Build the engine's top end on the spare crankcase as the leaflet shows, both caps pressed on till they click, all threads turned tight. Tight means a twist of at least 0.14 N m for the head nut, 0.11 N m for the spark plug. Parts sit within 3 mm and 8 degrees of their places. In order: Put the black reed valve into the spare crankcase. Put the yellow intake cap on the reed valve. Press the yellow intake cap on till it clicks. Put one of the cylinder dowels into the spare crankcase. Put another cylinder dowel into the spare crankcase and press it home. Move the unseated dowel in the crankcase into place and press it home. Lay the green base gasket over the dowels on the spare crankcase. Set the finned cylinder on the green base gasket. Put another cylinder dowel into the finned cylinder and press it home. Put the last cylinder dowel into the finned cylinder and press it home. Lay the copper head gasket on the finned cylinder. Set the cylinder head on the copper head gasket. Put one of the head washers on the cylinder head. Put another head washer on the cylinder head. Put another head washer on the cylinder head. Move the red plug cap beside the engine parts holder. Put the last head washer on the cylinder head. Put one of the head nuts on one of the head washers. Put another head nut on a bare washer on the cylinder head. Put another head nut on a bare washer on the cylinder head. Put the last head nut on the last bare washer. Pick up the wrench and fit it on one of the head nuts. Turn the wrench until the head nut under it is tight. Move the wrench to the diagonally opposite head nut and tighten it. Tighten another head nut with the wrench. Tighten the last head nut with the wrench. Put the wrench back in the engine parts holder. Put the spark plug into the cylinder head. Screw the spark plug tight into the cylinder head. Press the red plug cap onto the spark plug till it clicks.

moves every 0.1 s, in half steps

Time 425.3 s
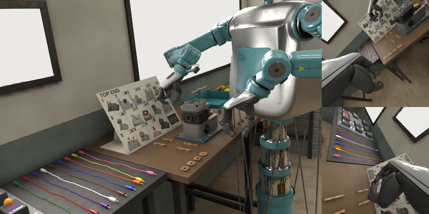C515 R502577534500600501401500488004t518533607i518560608m507545565e515532609 L549575442500600500583500445018t515470624i521437626m504437626e637526409

R502598501
R502578501
R500556500e510518502
R500534500
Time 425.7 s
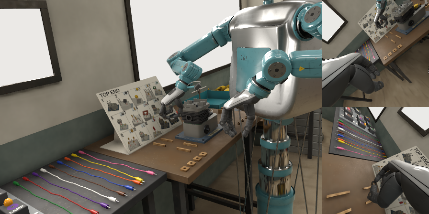C515 R502591534500600500401500488004t518533607i518560608m507545565e518539610 L549575442500600500583500445018t515470624i521437626m504437626e637526409

R500516500
hold
hold
R500498500
R500488500e516514503 L500490500e501494503
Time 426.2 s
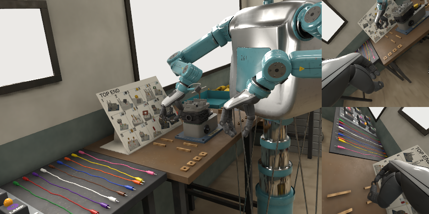C515 R502593534500600500401500488004t518533607i518560608m507545565e519540610 L549575442500600500583500445018t515470624i521437626m504437626e637526409

R500472500e533522504 L500474500e503484503
R502458501e540516503 L500458500e502470505
R499448502e540508498 L502448501e502464505
R500448500e537500495 L500448500e500464504
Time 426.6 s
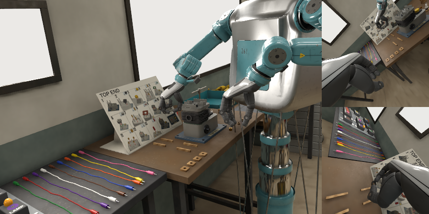C515 R502583534500600500401500488004t518533607i518560608m507545565e526543610 L549566442500600500584500445018t515470624i521437626m504437626e637521410

R500454500e533494495 L500454500e500466504
R500460500e531490494 L500458500e500466504
R500462500e532490492 L500460500e500466504
R500462500e538494488 L500462500e500466504
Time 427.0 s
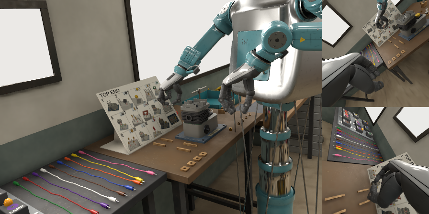C515 R502574534500600500401500488004t518533607i518560608m507545565e533541609 L549557442500600500583500445018t515470624i521437626m504437626e637513411

R500470500e544498489 L500472500e502470505
Re542508488 L500486500e502484505
hold
hold
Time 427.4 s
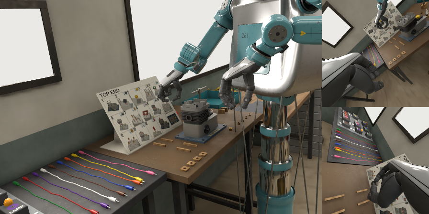C515 R502571534500600500401500488004t518533607i518560608m507545565e540542607 L549554442500600500583500445018t515470624i521437626m504437626e637509412

hold
hold
R500498500
B500501498
B500505491
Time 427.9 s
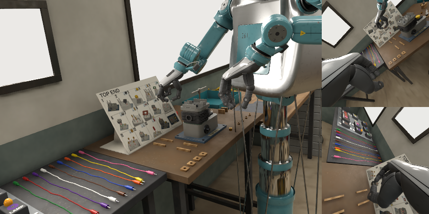C515 R502571534500600500401500488004t518533607i518560608m507545565e540542607 L549554442500600500583500445018t515470624i521437626m504437626e637510411

B500512479
B500519467
B500525457
B500530448
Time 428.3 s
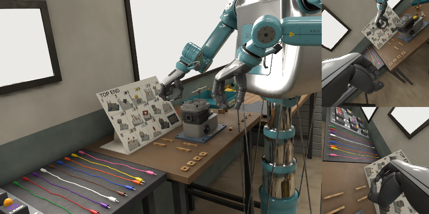C515 R505571537500600500400500497004t518533607i518560608m507545565e549542606 L543554441500600500578500437018t515470624i521437626m504437626e628510403

B500535440
B500539433
B501542427
B501543424
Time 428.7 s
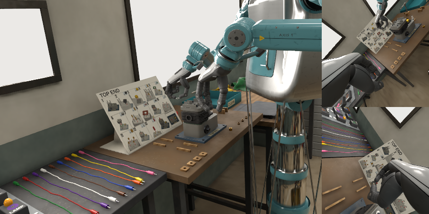C515 R512571543500600500402500518004t518533607i518560608m507545565e569542602 L530554442500600500564500423018t515470624i521437626m504437626e605510387

B502544423
B502544423
B501543425
B501541429
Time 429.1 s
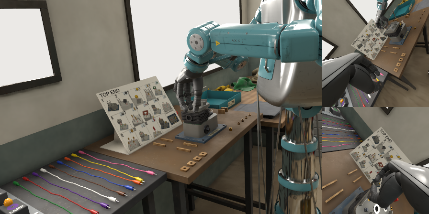C515 R521571549500600500408500540004t518533607i518560608m507545565e591542593 L515554446500600500544500410018t515470624i521437626m504437626e575510375

L500500500 B501537435
B500533442
B500528450
B500523459
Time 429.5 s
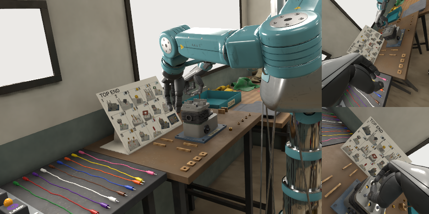C515 R529571552500600500417500556004t518533607i518560608m507545565e606542582 L504554451500600500527500404018t515470624i521437626m504437626e551510371

B500517470
B500511482
B500504493
hold
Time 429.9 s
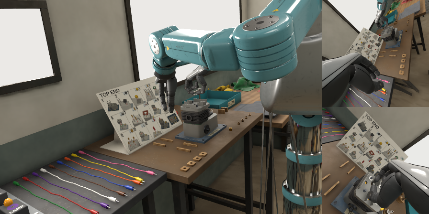C515 R531571552500600500421500561004t518533607i518560608m507545565e610542578 L500554454500600500521500402018t515470624i521437626m504437626e542510370

hold
hold
hold
R500512500
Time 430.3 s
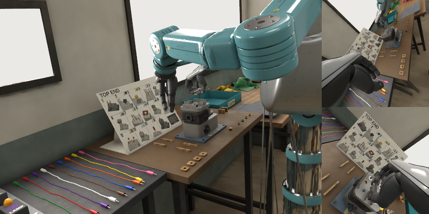C515 R532571552500600500421500561004t518533607i518560608m507545565e610542578 L501554454500600500521500402018t515470624i521437626m504437626e542510371

R502526501
R502538501
R502540501500502500500
R501536498
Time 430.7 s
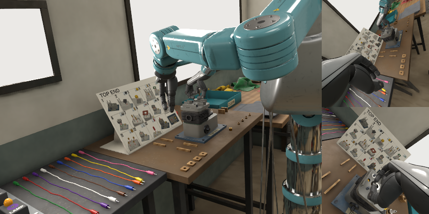C515 R532578553500600500421500562004t518533607i518560608m507545565e612543577 L501554454500600500521500402018t515470624i521437626m504437626e542510370

R501526498
R502514501
hold
hold
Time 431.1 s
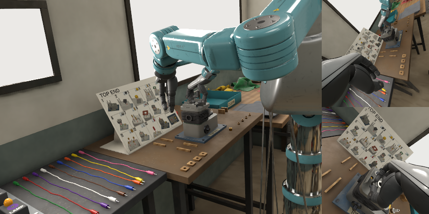C515 R532582552500600500421500562004t518533607i518560608m507545565e613544576 L501554454500600500521500402018t515470624i521437626m504437626e542510370

R498500499
hold
hold
R502502501501500498500
R501504503
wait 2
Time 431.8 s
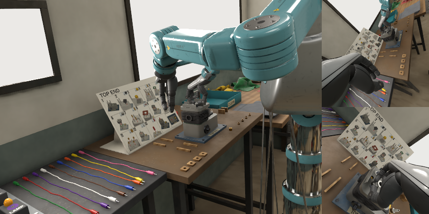C515 R532582553501600501421500562004t518533607i518560608m507545565e613544576 L501554454500600500521500402018t515470624i521437626m504437626e542510370

hold
R502504501
R503506499
R503508499
R500508500
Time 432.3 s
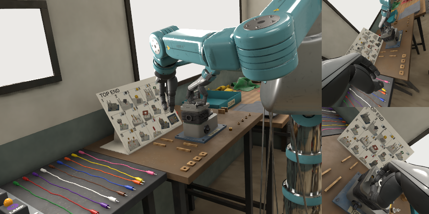C515 R532583553501600501421500562004t518533607i518560608m507545565e614544576 L501554454500600500521500402018t515470624i521437626m504437626e542510370

R500506500
hold
R500500500
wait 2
R500504500t499504499i501496498
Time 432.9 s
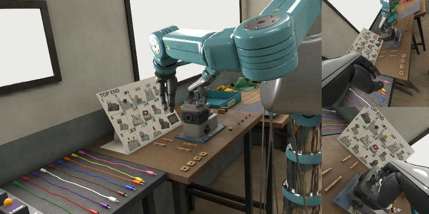C515 R532584553501600501421500562004t518533607i518560608m507545565e614544576 L501554454500600500521500402018t515470624i521437626m504437626e542510370

R500510500
hold
hold
hold
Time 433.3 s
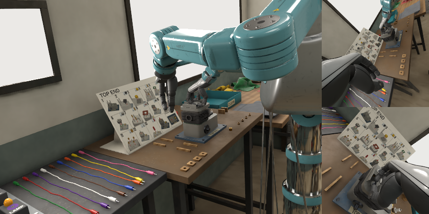C515 R532585553501600501421500562003t516534607i518560607m507545565e614545576 L501554454500600500521500402018t515470624i521437626m504437626e542510370

Rt500499500i500499499
Rt500497501i500503501
Rt500496501i500504501
Rt500496501i499505501m500500501
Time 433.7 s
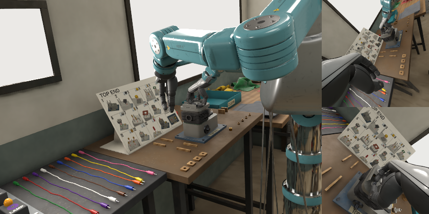C515 R532585553501600501421500562003t516534607i519560607m507545564e614545576 L501554454500600500521500402018t515470624i521437626m504437626e542510370

Rt501495501i499505501m500499505
Rt501496500m500500506
Rm500500506
Rt500499499m500499505
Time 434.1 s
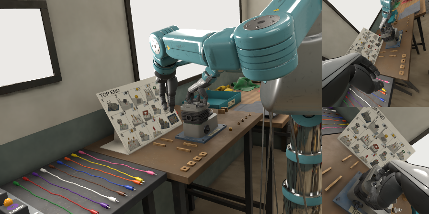C515 R532585553501600501421500562010t517529607i518564608m507544570e614545576 L501554454500600500521500402018t515470624i521437626m504437626e542510370

hold
hold
R500488500
R500476500m500500501
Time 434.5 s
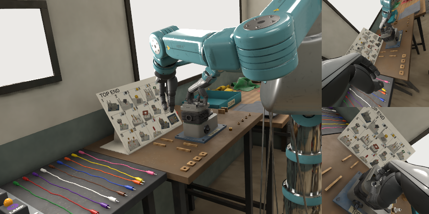C515 R533584553501600501421500562010t517529606i518564608m507543573e614545576 L501554454500600500521500402018t515470624i521437626m504437626e542510370

R500466500
R500464500
R500468500
R500476500e490490509
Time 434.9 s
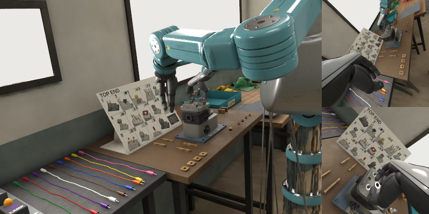C515 R533577553501600501421500562010t517529606i518565608m507543574e612544577 L501554454500600500521500402018t515470624i521437626m504437626e542510370

R500486500
hold
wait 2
Rt501497504i499505506
Rt501487514i497517515
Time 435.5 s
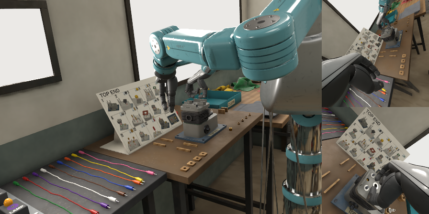C515 R533576553501600501421500562011t517528607i518566609m507543574e611542577 L501554454500600500521500402018t515470624i521437626m504437626e542510370

Rt499472518i497531516
Rt501466512i499534508
Rt498472503
Rt498485499
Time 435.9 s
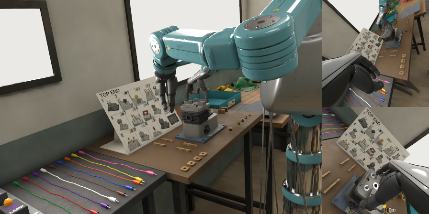C515 R533576553501600501421500562059t518498625i515600625m507543574e612542577 L501554454500600500521500402018t515470624i521437626m504437626e542510370

hold
Ri500501500
hold
hold
R500484504t500507501i500497501
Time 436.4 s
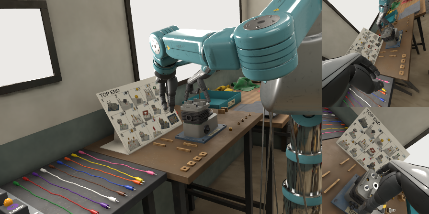C515 R533576553501600501421500562071t516488623i515606624m507543574e612543577 L501554454500600500521500402018t515470624i521437626m504437626e542510370

R501468513500502500500t500512501i500492502
R505468533500508500500t500515501i500489502
R509478554500516500500t500512500i500487501
R512488577500524500500t499512500i500489500
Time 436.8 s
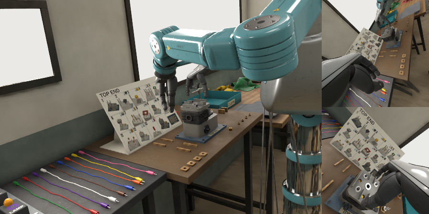C515 R533571557501600501424500565053t516502625i515596626m507543574e612541580 L501554454500600500521500402018t515470624i521437626m504437626e542510370

R513496593500528500500t499513500i500490500
R516500603500530500500t500514500i500490500
R517500606500530500500t500512500i500490500e527480532
R517500606502530501500t500509500i500490500e523478532
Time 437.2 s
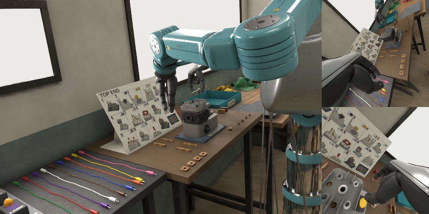C515 R536570577501600500438500579031t515517625i515582626m507543574e618538586 L501554454500600500521500402018t515470624i521437626m504437626e542509370

R517500606502532501500t500507500i500488500
R517500606500532500500t500502500i500494500
R515500605500530500500t500499500
R515500605502530501500t501510498i501488497m500500499
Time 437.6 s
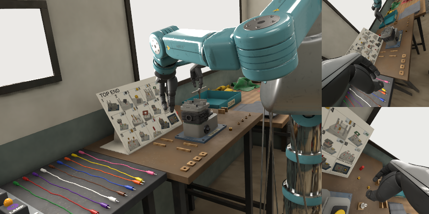C515 R540570602501600500460501592018t515524625i515571626m507543574e622534591 L501554454500600500521500402018t515470624i521437626m504437626e542510370

R517500606502530501500t500501500i500497500m499500500
R516502601502530501500t501508498i501491498m500500499
R515510594500530500500t499497501i499504501m500500501e494484513
R512530577500524500500
